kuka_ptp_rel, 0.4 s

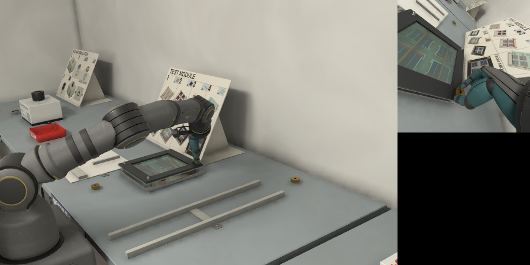R joints 24 67 63 63 -31 50 -47, 609 163 50, 0 0 -100, 41 91 0, 9, tips 12 24 104, 13 55 105, 6 37 53. Torso joints 525. Base. Camera -78 -994 565, 50 81 -30, 84 -54 -8

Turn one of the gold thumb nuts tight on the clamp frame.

PTP_REL {A1 -0.27, A2 -7.94, A3 -6.89, A4 9.12, A5 -0.67, A6 -11.30, A7 17.90}
GRIP(0.0)
